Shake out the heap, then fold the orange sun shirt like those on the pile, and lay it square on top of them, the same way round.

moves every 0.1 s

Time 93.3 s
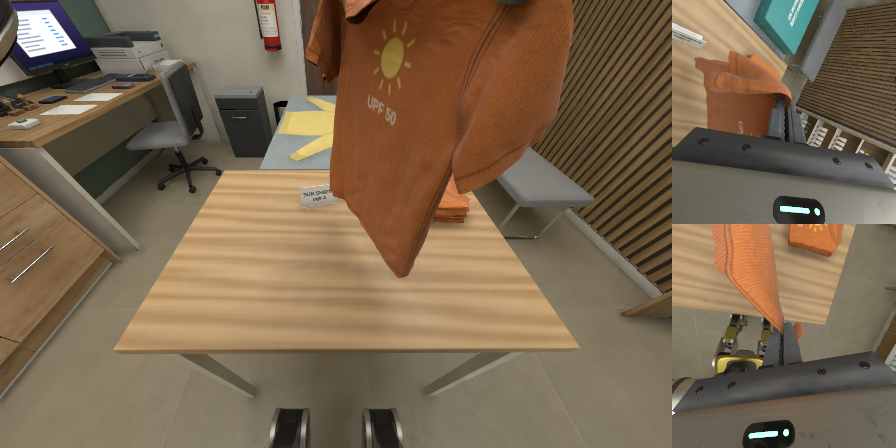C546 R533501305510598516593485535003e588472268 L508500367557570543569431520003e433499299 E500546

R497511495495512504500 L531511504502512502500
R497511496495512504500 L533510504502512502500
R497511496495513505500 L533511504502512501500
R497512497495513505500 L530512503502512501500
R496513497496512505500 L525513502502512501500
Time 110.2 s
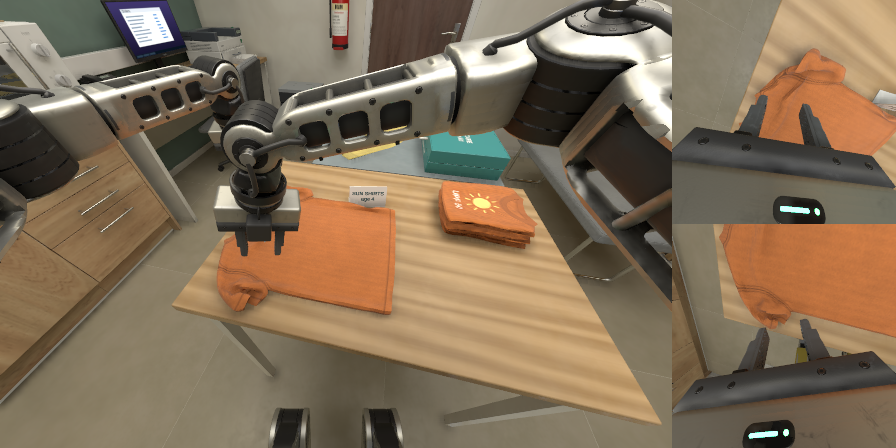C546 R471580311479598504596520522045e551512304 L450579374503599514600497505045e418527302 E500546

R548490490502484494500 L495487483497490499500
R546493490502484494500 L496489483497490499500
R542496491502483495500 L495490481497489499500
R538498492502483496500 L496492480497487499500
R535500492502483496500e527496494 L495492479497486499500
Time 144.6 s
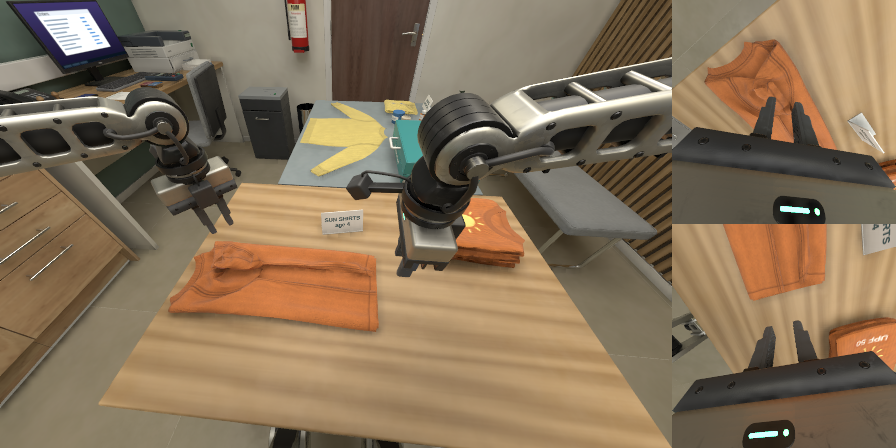C546 R529577302500600509510491599026e599508289 L443584330502600503578497562024e389524280 E500546

L503510504499516501500
L503511504499516501500
L502511503499517501500
L502512502499517501500e504502505
L502513502499517501500e505500505
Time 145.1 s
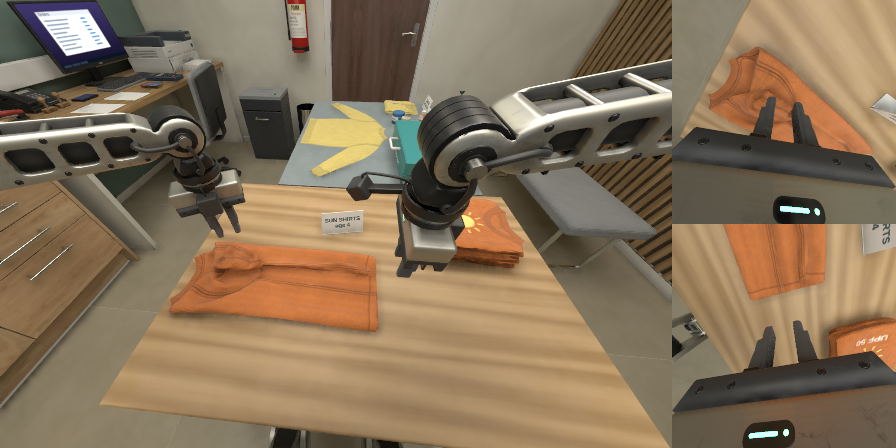C546 R529578302500600509510491599026e599509289 L444591332500600501594500535024e391527283 E500546

Re499500500 L501515502499516500500e505503503
L501518502499516500500
L501523502500515500500
R500501499 L501528501500513500500
L501524501500509500500
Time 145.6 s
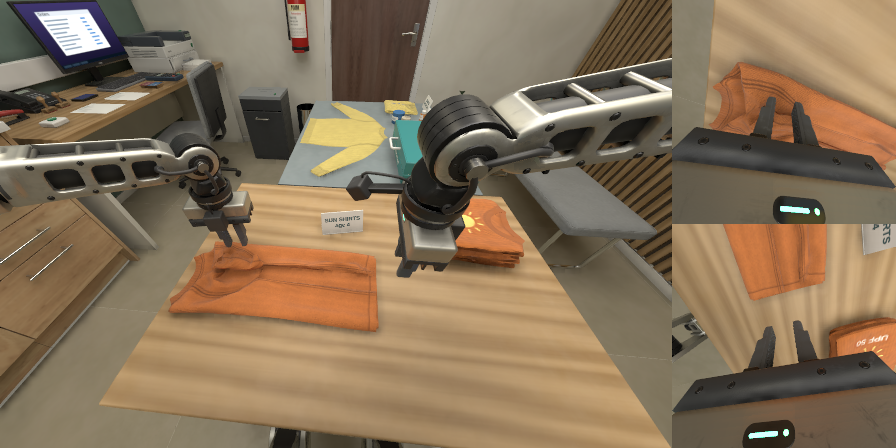C546 R529577302500600509510491599026e599508289 L445602333500600500600500509024e393530285 E500546

L501517499501506500500
L500508496501504500500
L499502494
L498500490
L497499486
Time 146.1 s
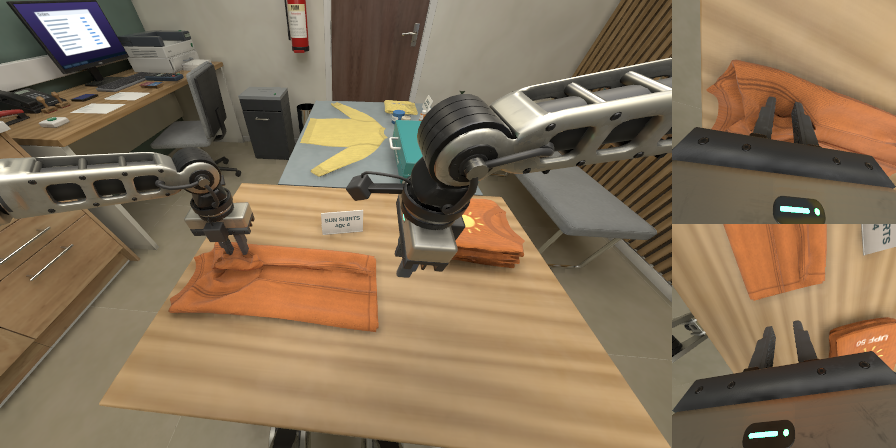C546 R529577302500600509510491599026e599508289 L444605329500600500600500504024e392532284 E500546

L497498483
L497497482
L497496482
L497496482
L497497482
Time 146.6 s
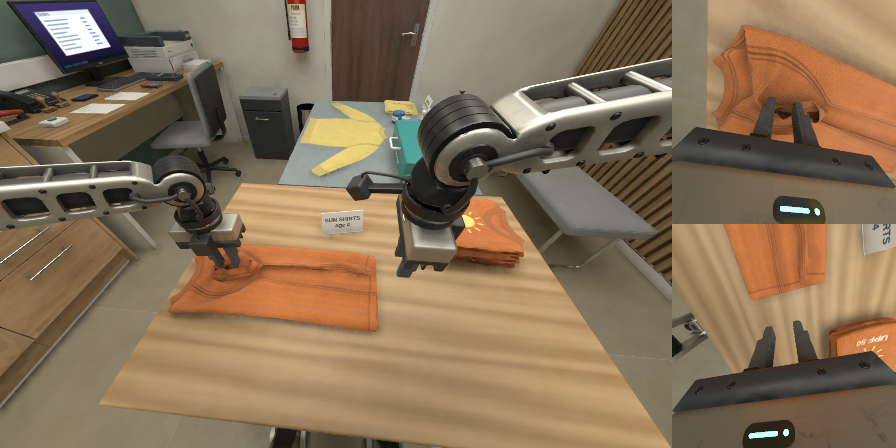C546 R529577302500600509510491599026e599508289 L443603320500600501600500504024e387531278 E500546

L496498482
L496498481
L497498482
L498497483
L499494485
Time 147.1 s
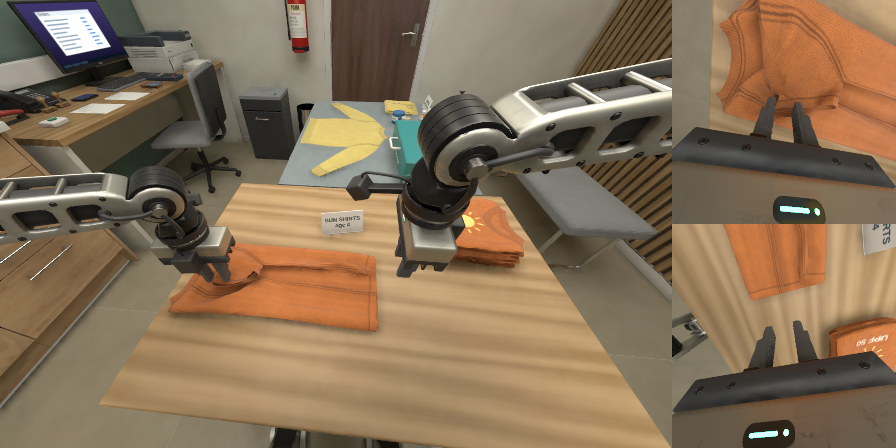C546 R529577302500600509510491599026e599508289 L441602310500600500600500504024e383531272 E500546

L500489487
L501484489
L502483492
L503484495499501500500
L504484497499502500500e502492502
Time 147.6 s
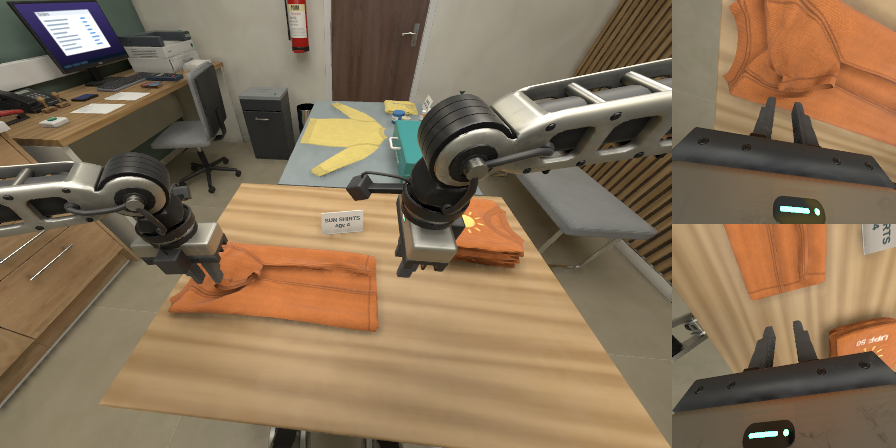C546 R529577302500600509510491599026e599508289 L442594306500600500600500503024e381529269 E500546

L506484497500503500500e501491502
L508484497
L509484498500502500500
L510485498500502500500
L510486498500502500500
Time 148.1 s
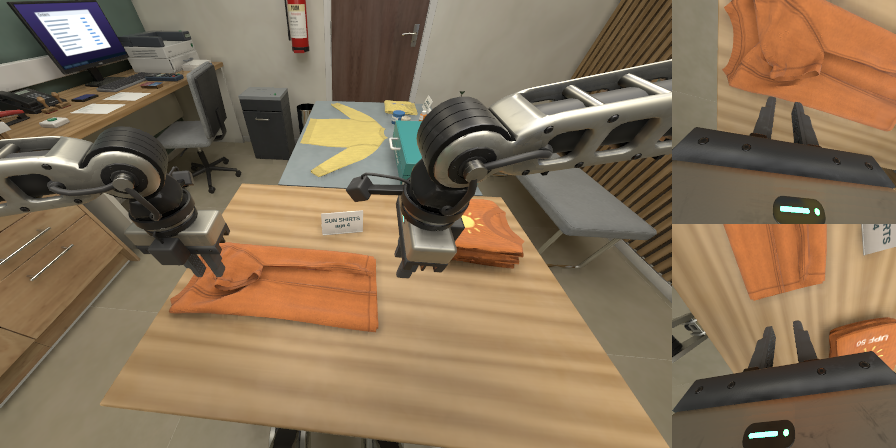C546 R529578302500600509510491599026e599509289 L447586304500600500600500499024e382526271 E500546

L509489499500502500500
L506492500
L503496500
hold
hold
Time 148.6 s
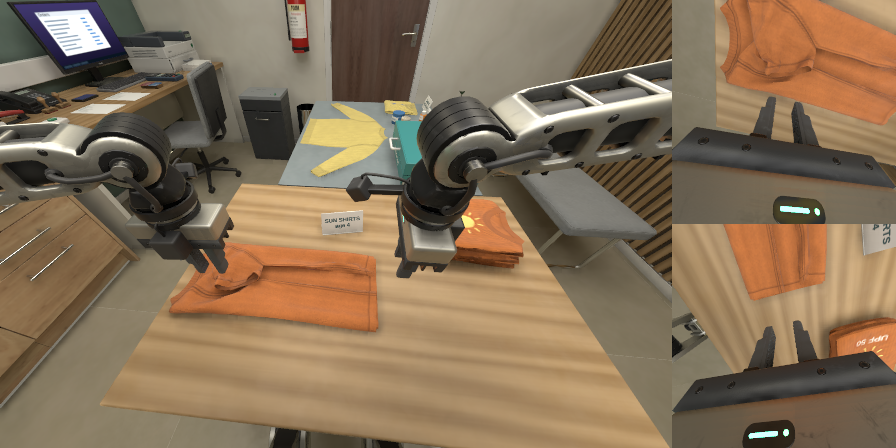C546 R529578302500600509510491599026e599509289 L449583304500600500600500497024e384524273 E500546

R501500503500503500511 L500500500500500500513
R501500505499507500500 L501500500
R501501508499510500500 L503500499500501500500
R500501511499513500500 L505500499
R500500513499515501500 L507500499501501500500
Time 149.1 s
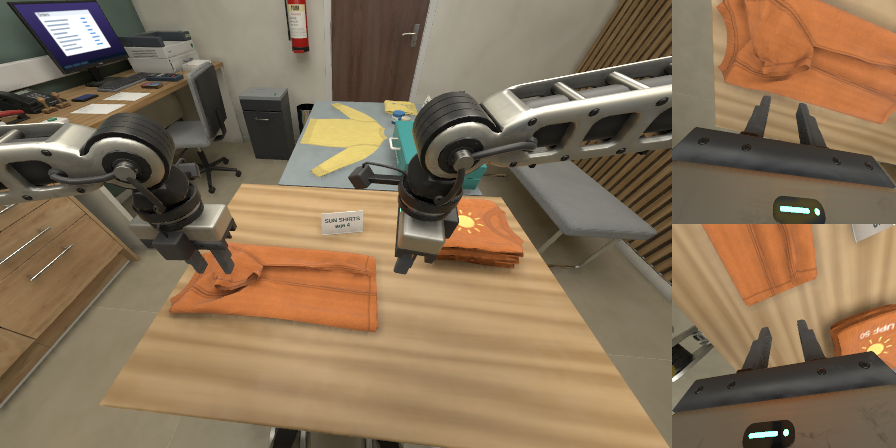C546 R529578306501600508523492597037e599509290 L450583304500600500600500497037e384524274 E500546

R500500513499517501500 L509500499
R501501513499517501500 L511500498
R500501513499517501500 L513500497501500500500
R500501512499517501500 L514500497
R500502511498517501500 L515500497501501500500
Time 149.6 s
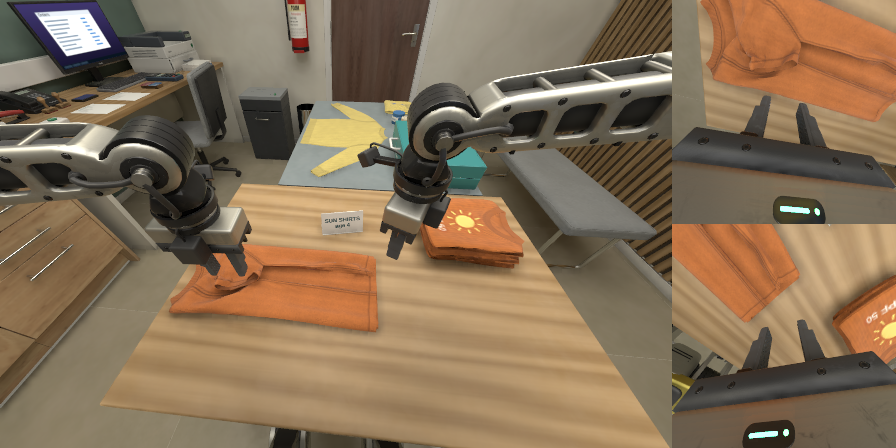C546 R529578313501600505555495583037e597510291 L457583303500600502600500496037e388524279 E500546

R500502511498516501500 L517500497e512495513
R499502511499516500500e495498502 L518500497501501499500e512495513
R499501510499517500500e495496502 L519500497e513496513
R499501509499517501500 L519500497
R499502509499517501500 L520500497501500500500
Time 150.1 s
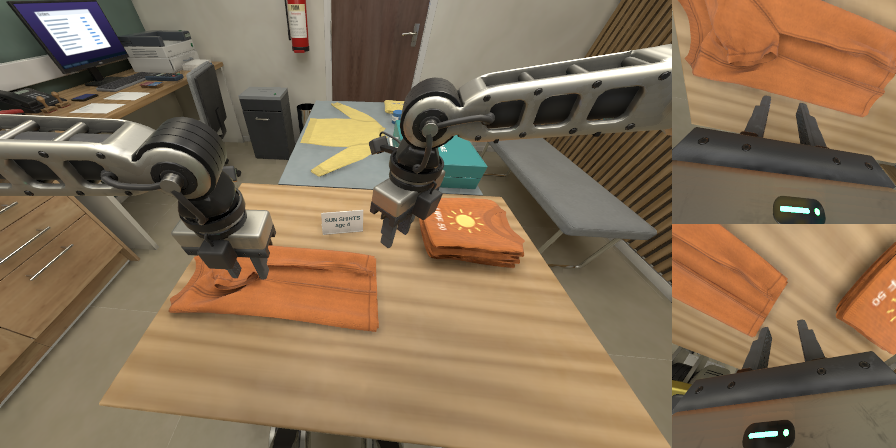C546 R529578318501600502576498565037e595509293 L466582301500600504600500495037e395521286 E500546

R499503509499517501500 L521500497
R499503508499517501500 L521500496501501500500
R499503507499516501500 L522500497501501500500
R498503507498516502500 L524501496501501501500
R497504506496515503500 L526502496502501503500
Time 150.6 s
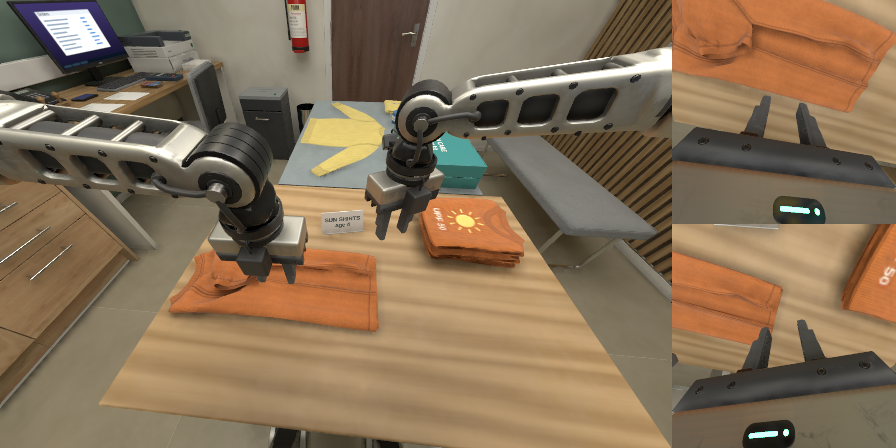C546 R528580323499600498593502536037e594511294 L479583299499600506600501493037e406520295 E500546

R497506506496515504500 L529504495503501504500
R497508506496515504500 L533505494503501504500
R497509506496515504500 L536507493502501503500
R497511505496515504500 L537508494502501503500
R497512504496515504500 L537510495502501504500e550499511
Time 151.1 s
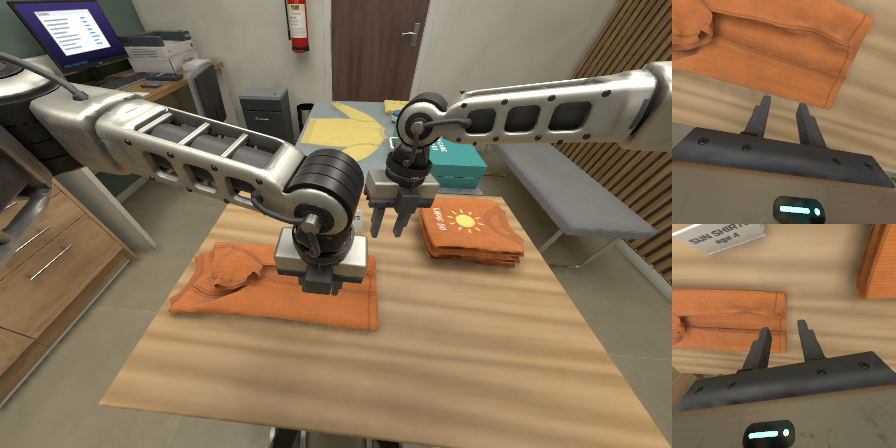C546 R526585325490599492599511508037e594515295 L497586296492599511599509492037e429520305 E500546

R497512503496515504500 L537510495502501504500
R497513502496513504500 L536511496502500503500
R496514501497510504500 L535512497502500503500
R497516498498506503500 L535515498501501503500
R498519496e500507501 L533518499501501502500
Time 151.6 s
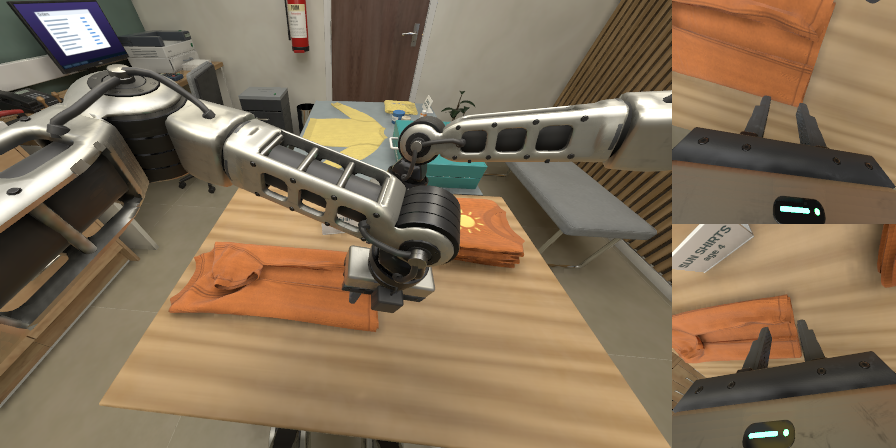C546 R525593326482598489598517489037e594520295 L516593294485598513598516491037e455523306 E500546

R497522497e496506503 L523523501501500501500
R496525499 L511526501500500501500
R496529500 L502528501
R496530500501500501500 L498529500
R496525500 L495525500
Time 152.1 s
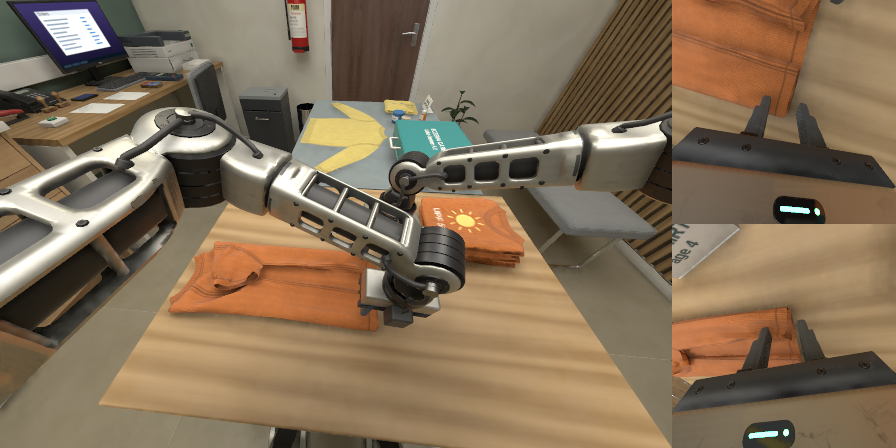C546 R523607325481598490598518489037e592526298 L520607294483598514598518491037e463531305 E500546

R497518500500500500500 L495519500
R498510500 L497510501
L499503500
hold
hold
R500500501500500500497 L498502500500500500497
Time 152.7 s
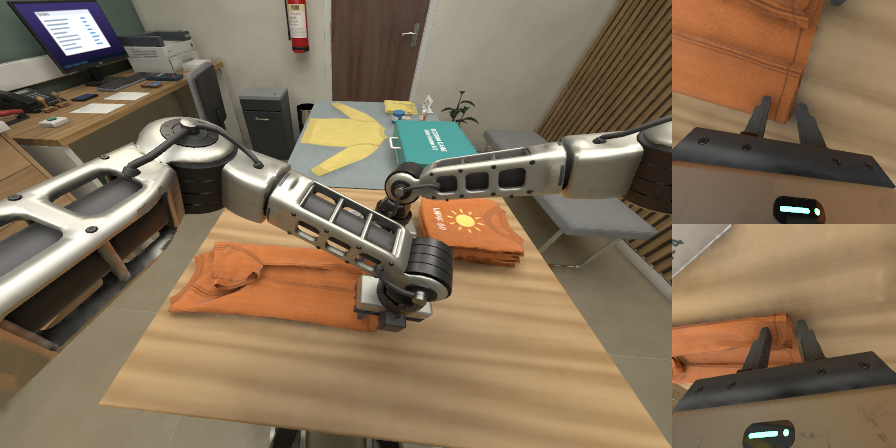C546 R522611325482598489598517489037e590529299 L519611294484598514598517491037e462533305 E500546

R499501501
R498501501500500500497 L497502501500500501497
R497501500 L496502501500500501497
R496501500500500500497 L495502501500500501497
R496501500 L494502501
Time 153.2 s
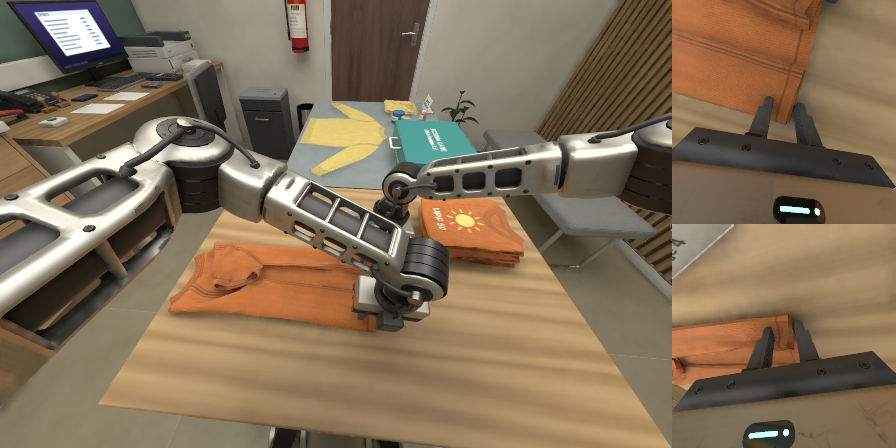C546 R521611325482598490598517489029e589529299 L519611294485598514598516491031e461533305 E500546

R496501501500500501497 L494502501500500501497
R496501501 L494502501
R496501501500500500497 L494502501500499502497
R496501500 L494503501
R497501500500500500497 L494503501500500501497
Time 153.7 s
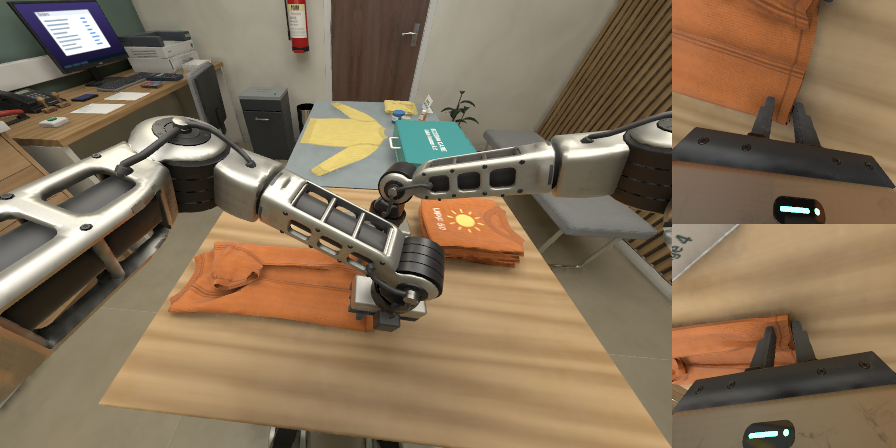C546 R519611325482598490598517489022e588529300 L517611295485598513598516492025e460533306 E500546

R497501501 L493503501
R498501501500500501497 L494503501501500502497
hold
R500501500500500500497 L496502501500500502497
hold
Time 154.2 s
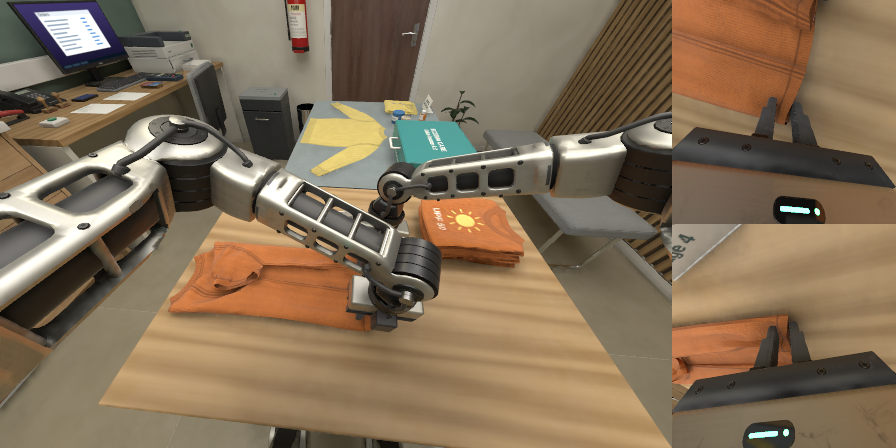C546 R519611326482598490598517489017e588529300 L516611295485598514598516491021e459533306 E500546

R500501500500500500497 L496502501500500502497
hold
R500500500500500500497 L497502501500500501497
hold
R500501500500500500497 L498502501500500501497
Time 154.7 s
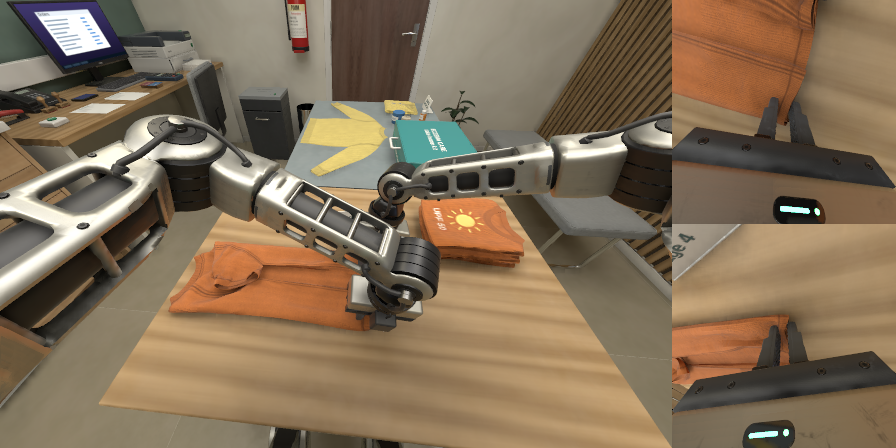C546 R519611326481598490598517489010e588529300 L516611295485598514598516491015e459533306 E500546

hold
R500501500500500500495 L498502500500500501492
R500501501500500500495 L498502500500500501492
hold
R500501500
hold
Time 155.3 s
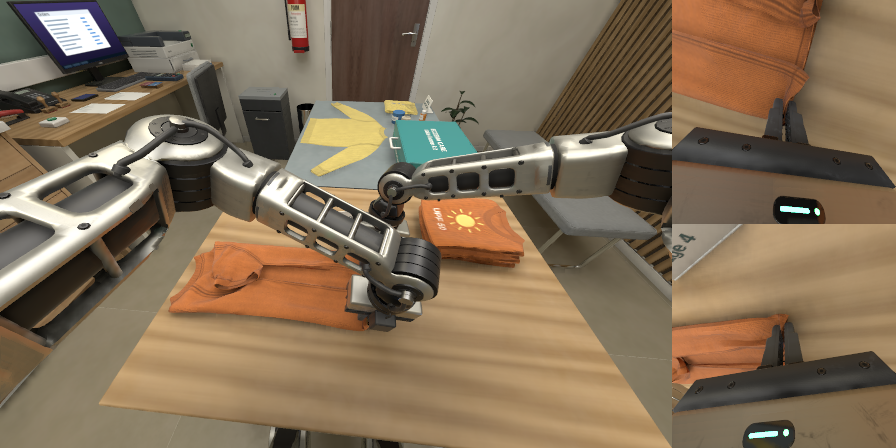C546 R519611326481598490598518489005e588529300 L516611295484598514598517491006e459533306 E500546

R500501500500500500490
hold
hold
hold
R501496500500500499500 L500497500500500499500
R501491500500500498500 L501492500500500498500
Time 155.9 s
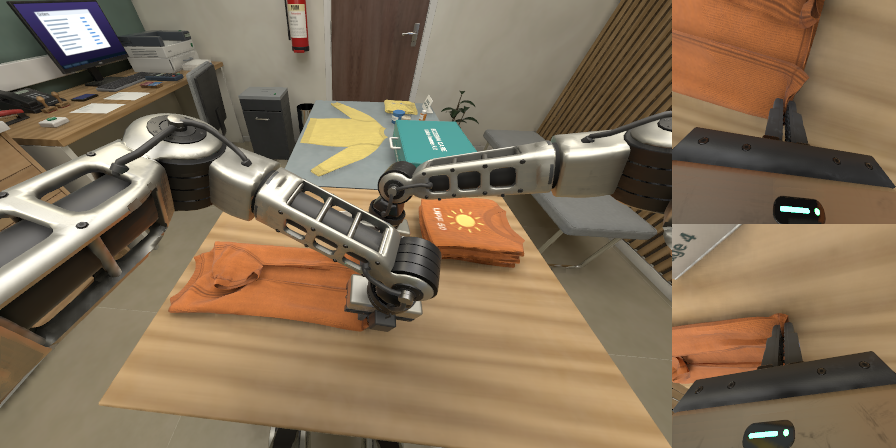C546 R519610325482598490598517489004e588529300 L516610295485598514598517491005e459532306 E500546

R502486500500500496500 L503487500500500497500
R505484500499499495500 L505484500500500496495
R511485499499499495500 L511484499499500494500
R518486498499500494500 L518486498499500493500
R525488497499500493500 L525488498499500494500
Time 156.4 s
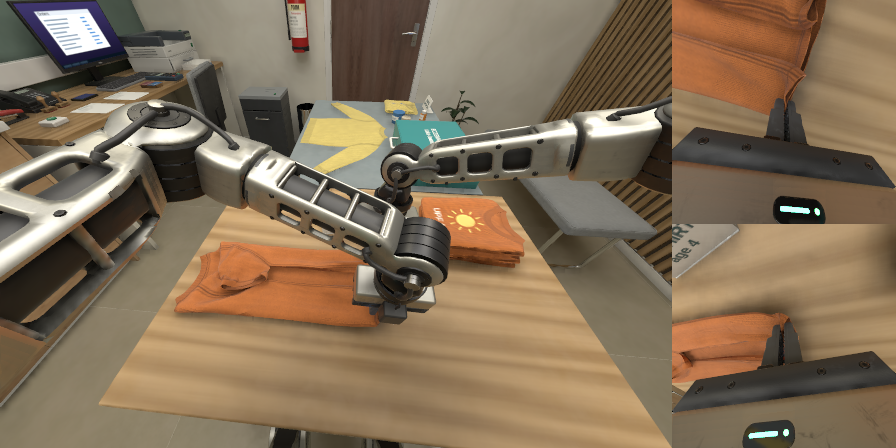C546 R525602325491599489599507489004e589523299 L522603294494599513599507491004e457529306 E500546

R528490498499500493500 L528489498500500494500
R528492498499499493500 L528491497500501493500
R526492498500499493500 L527493497500501493500
R526493497500499493500e509489493 L526494498499501493500
R526494497499500494500e509490493 L526494498499500493500
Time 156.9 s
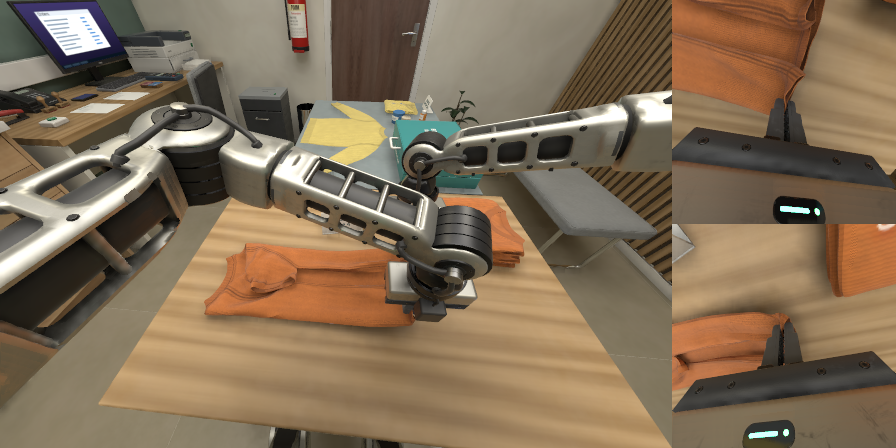C546 R538598324503599488599496491004e595518295 L535599293505599512599496490004e464530305 E500546

R526495498499500494500 L526494497499500494500
R525496497499500493500 L526495497500501494500
R524496498499500494500 L525497498500501494500
R523497498499499495500 L523498498499500494500
R519499498500499495500 L518498498499500495500
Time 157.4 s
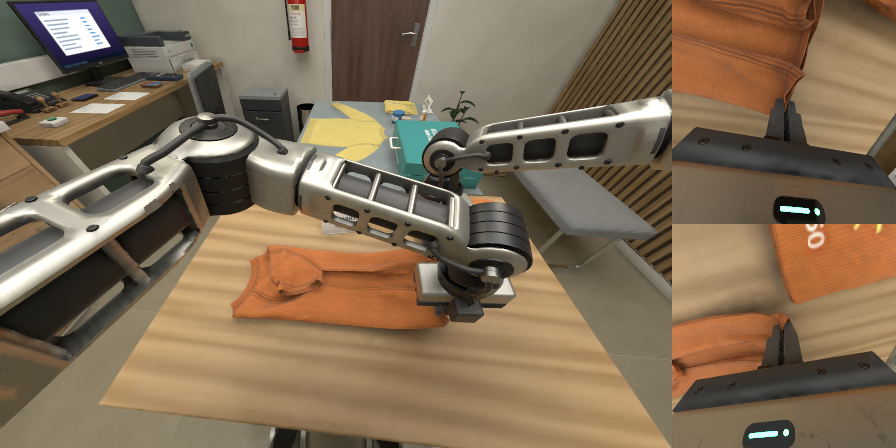C546 R553596322514598486598485491004e600516291 L549596291516598510598485490004e471531303 E500546

R512499499500500496500 L513499499500500497500
R506499500
L502500500500500499500
L500500500
hold
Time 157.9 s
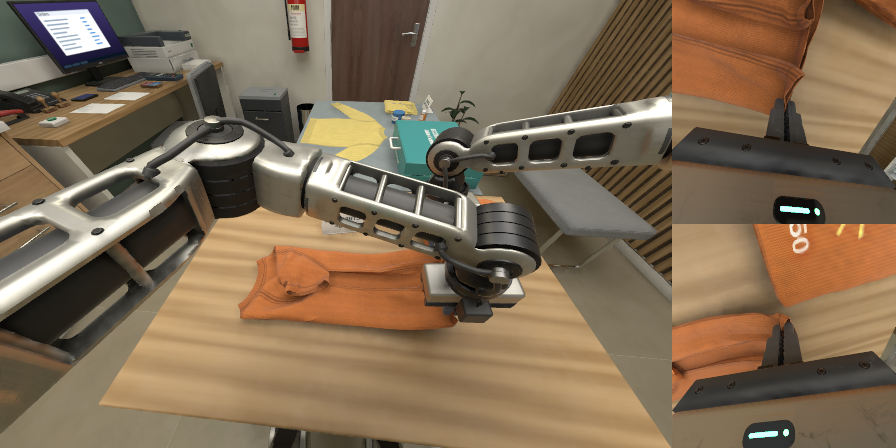C546 R555596322516598486598482491004e601515291 L552596291519598510598482489004e472532302 E500546

hold
hold
R497496500 L497496500
R494491500 L494491501
R489486501 L489485501
R486482501 L486482501
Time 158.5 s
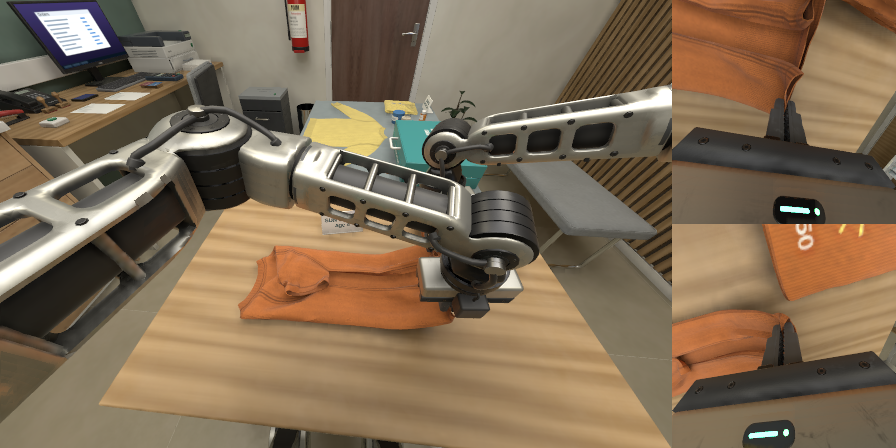C546 R552592322516598486598483491004e599514291 L548592292519598510598482490004e469530303 E500546

R483479502 L483480502
R481479502 L481479502
R480480502 L480480502
R479482502 L479482502
R478483502 L478483502
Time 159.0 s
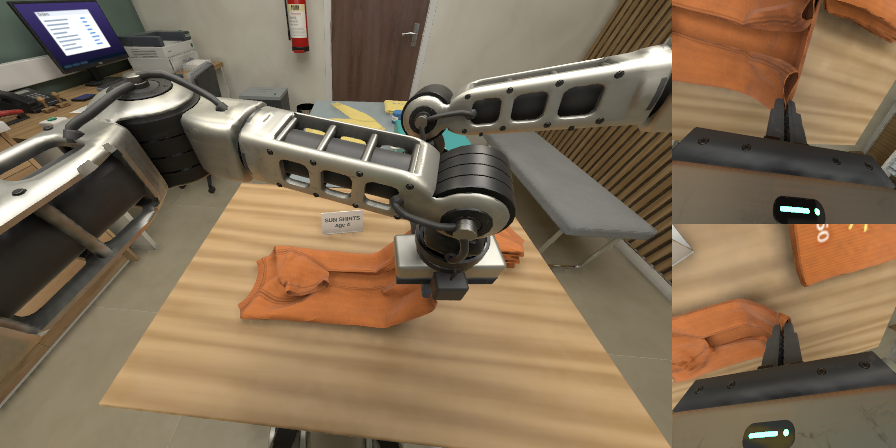C546 R541581323516598486598482491004e593509294 L538581293519598510598482489004e459524306 E500546

R477484502 L477484502
R475484502e480490506 L476484502
R474485503e478490506 L475485502
R474486503 L473486503
R474487503 L473487503
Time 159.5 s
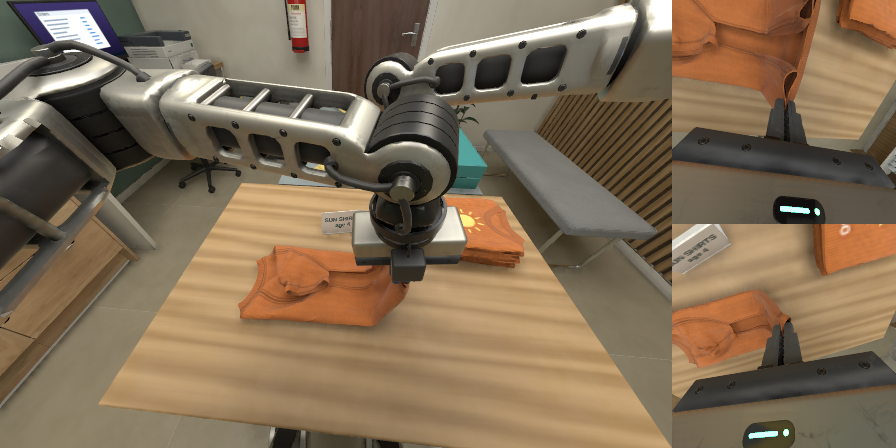C546 R528573325516598486598482491004e582505297 L524573294519598510598482489004e446519306 E500546

R473489502 L473490502
R472492502 L473492502
R473496503500500501500 L473495502500500501500
R473499503500500502500 L473499503
R473503503501500502500 L473503503500500502500
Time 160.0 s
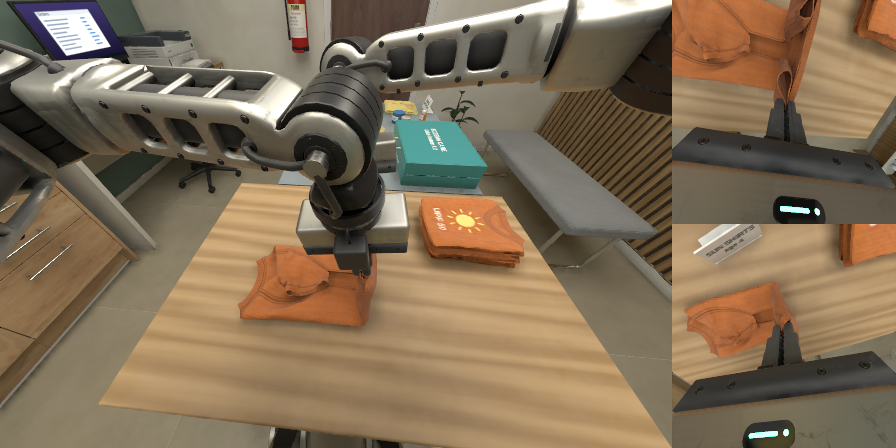C546 R513570326515598486598484491004e569504301 L510570295518598511598483489004e431518305 E500546

R472506503501500502500 L472506503500500503500
R472509503500500503500 L471509503500500503500
R472511503500500503500 L472511503500500503500
R472513503501500503500 L472513502500500503500
R472513503501500503500 L473514502500500503500
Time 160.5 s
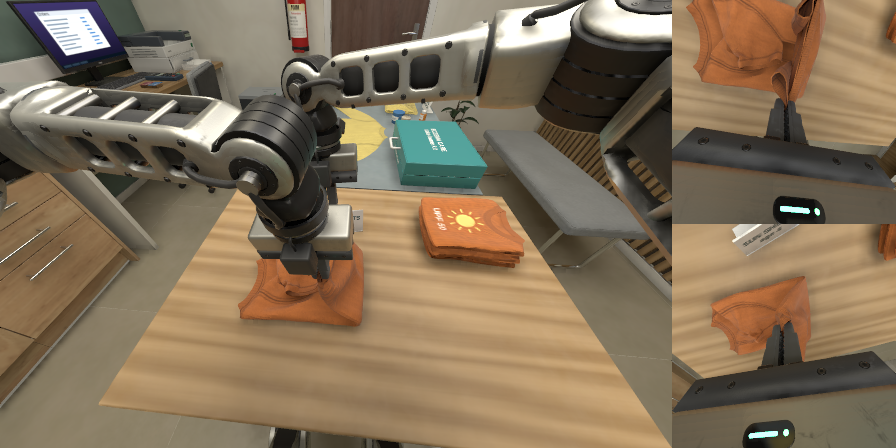C546 R498575328510599487599489491004e557509303 L495576297513599511599489489004e417521301 E500546

R474514502500500503500 L474514502500499503500
R475514502 L475514503
R476515503501501501500 L475515502500500501500
R476516503501501501500 L476516502
R477518502500500501500 L477517502
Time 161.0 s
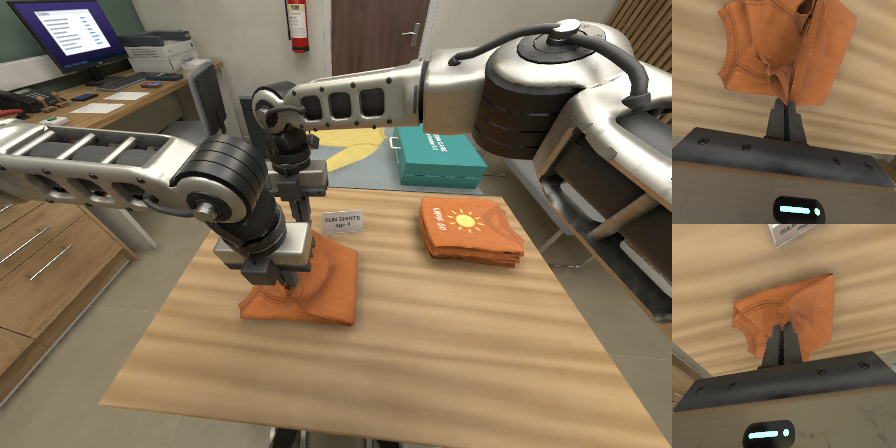C546 R484583329507599487599491490004e545515304 L481584298510599511599491490004e405526295 E500546

R478519502 L478519502500500501500
R479520502 L479520502
R480521502 L480521502
R481522502 L481521502e483506485
R483522502 L482522502
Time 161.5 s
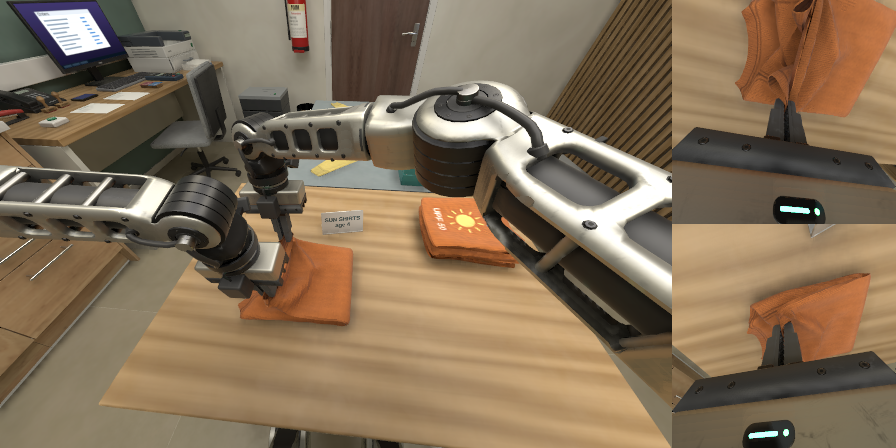C546 R474594330507599487599491491004e532525302 L471594299510599511599491490004e395531287 E500546

R485522502 L485521501
R487521501 L487520501
R489516501e486522493 L491516501
R493511501e494525495 L494512501
R498507501e497517498 L497507500
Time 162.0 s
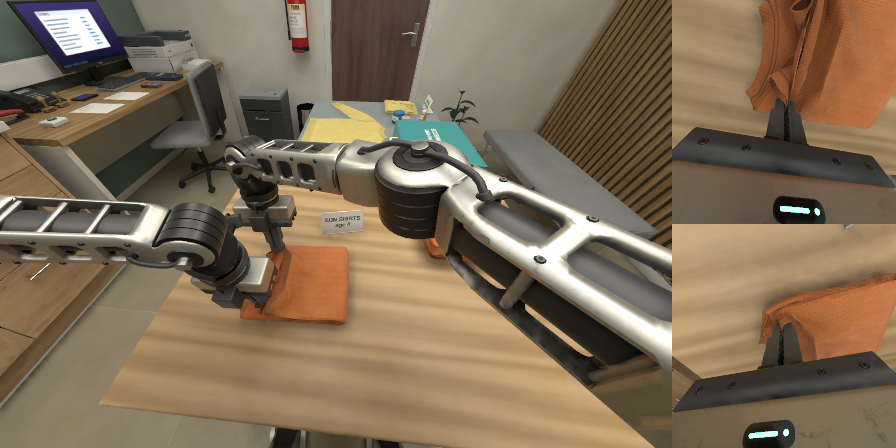C546 R468603330507599487599492491004e524536298 L465603300510599511599492490004e390535282 E500546

Re501506499
hold
hold
hold
hold
R499500500500500500531 L499499500500500501531
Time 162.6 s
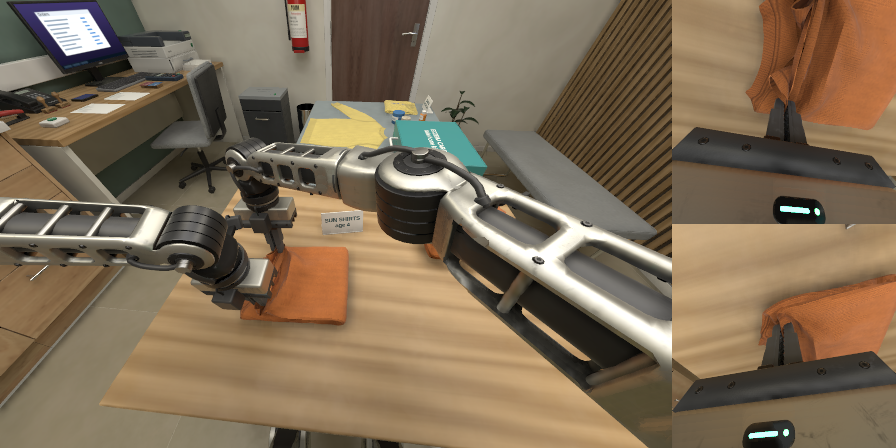C546 R468604330507599487599492491004e524538298 L465604300509599511599492490004e390536282 E500546

R497499501500500502500 L497499501501500502500
R493498501501500505500 L493499501501500505500
R490497501501501508500 L490497501501499507500
R489495501501501508500 L489495501501499508500
R489493501500501507500 L489494501500500507500
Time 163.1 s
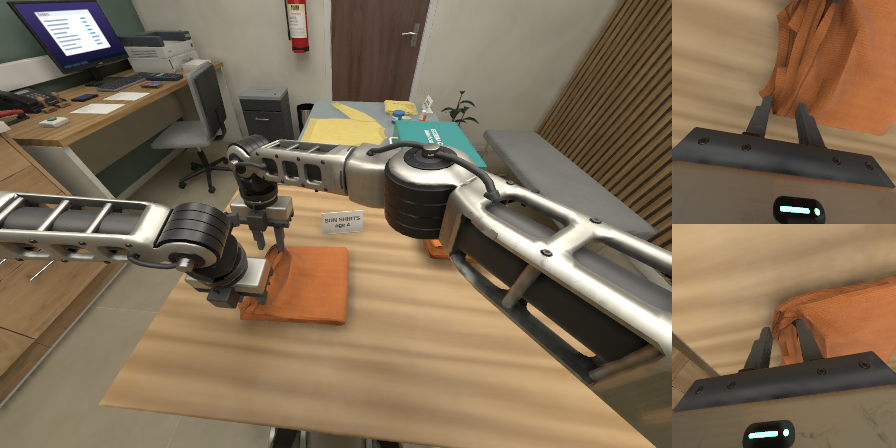C546 R464602331496599488599502490035e526537299 L461603300499599513600503490035e391534283 E500546

R491489501500500507500 L491489501500500507500
R495484501501500507500 L495483501501499507500
R506476499501500505500 L506476499501500505500
R516471498 L516472498500500502500
R522475498 L522476498
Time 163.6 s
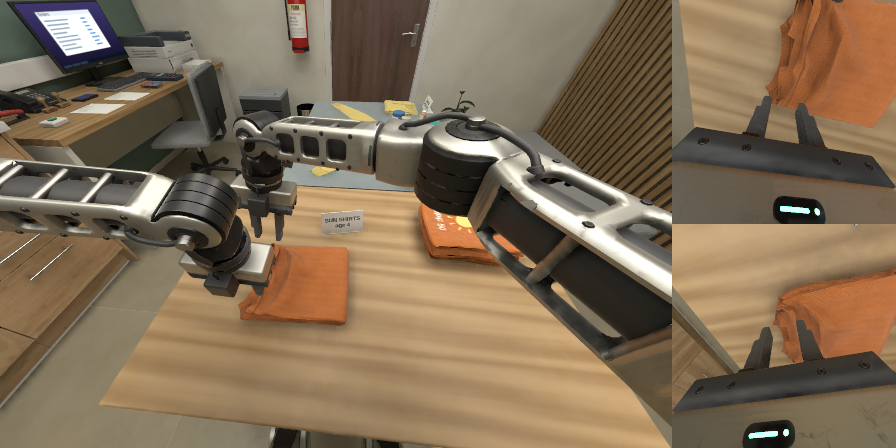C546 R466591331488599489599511490035e535532303 L463591300491599514599510491035e396529288 E500546

R524483498 L524483498
R525490497500500501500 L525490498500500501500
R526494497500500502500 L526494498500500502500
R528496498 L528496497500500502500
R529496498499500502500 L529496497e534493517
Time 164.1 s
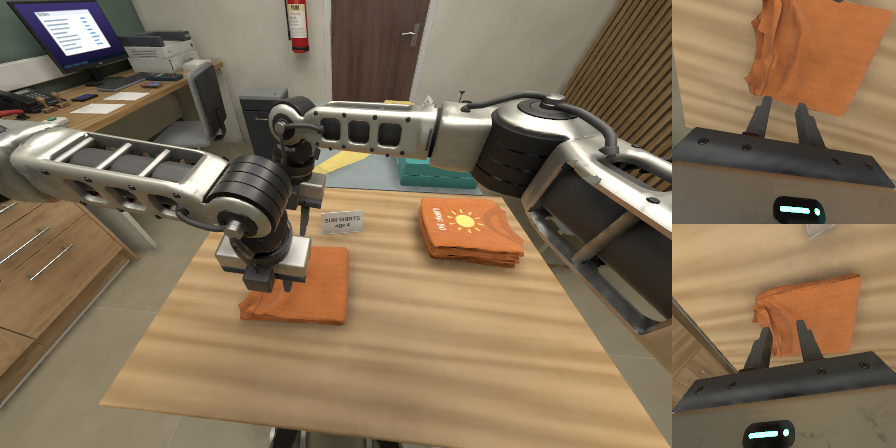C546 R480586329486598490599513490035e552529306 L477587298488598513599513491035e410526298 E500546

R530496497 L530496497500500501500e535495516
R532497497500500501500 L532497497500500502500e538497515
R534498496500500501500 L535498497
R536499496500500502500 L535499497500500502500
R535497497 L535497498
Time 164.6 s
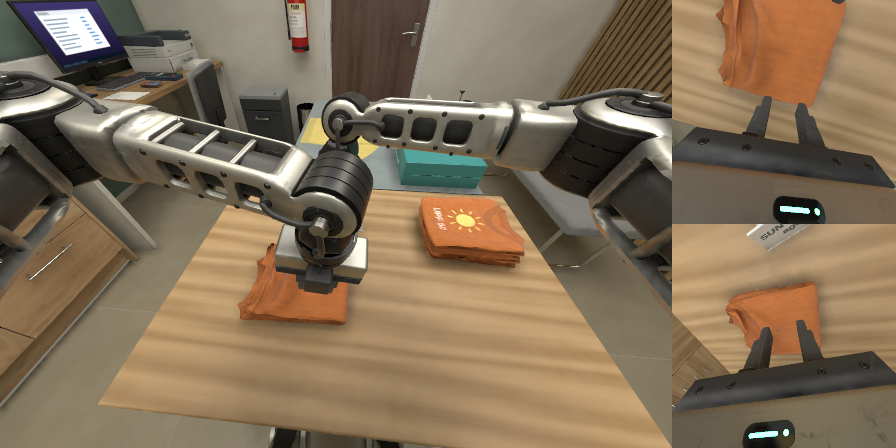C546 R498585328483598490598516490035e572528305 L495585297485598513598516491035e431524305 E500546

R533499497500500501500 L533499496500500501500
R527500497 L527500497
R519500498 L519500498
R510500499 L510500499501500500500
L503500500
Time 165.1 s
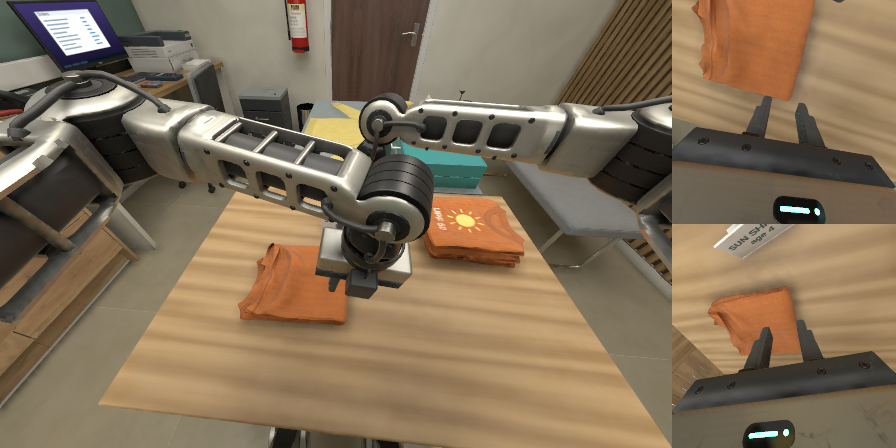C546 R509584327482598490598517489035e584528301 L506585296484598514598518491035e445524307 E500546

L500500501500500500500
hold
B499500500
B491500500
B478500500
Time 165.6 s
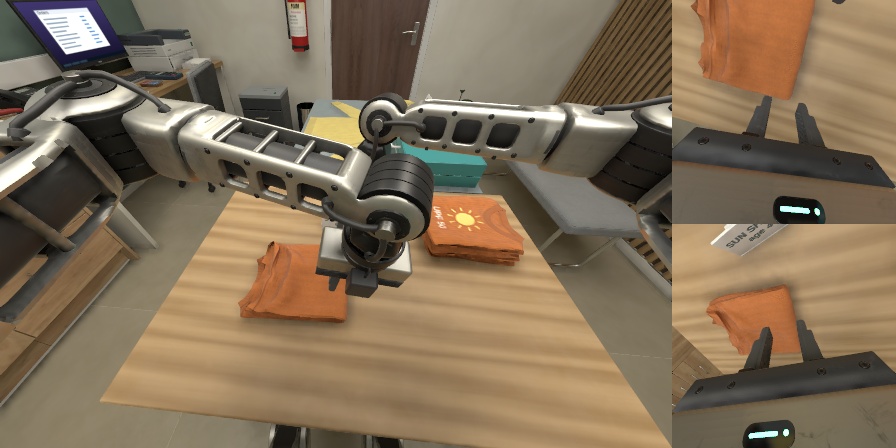C546 R509585326482598489598517489035e584528301 L506585296484598514598517491035e445524306 E500546

B463500500
B451500500
B443500500
B441500500
B443500500
